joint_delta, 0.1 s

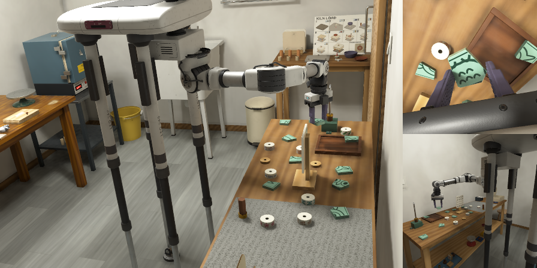R joints 19 97 -98 104 -85 81 -60, 659 264 141, -1 -1 -100, 58 81 -1, 52. Torso joints 664. Base. Camera 1110 -1451 877, -47 78 -40, 87 48 -10

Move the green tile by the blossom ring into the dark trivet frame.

R449463474421469480277490 B500500500
